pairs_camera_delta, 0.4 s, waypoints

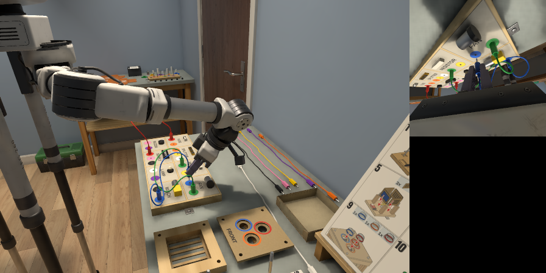R -40 99 758, -55 69 47, -23 42 -88, 12. Base. Camera 1285, -3 -90 -43

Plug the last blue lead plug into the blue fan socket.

position x=+0 y=+6 z=+3 grip=-12
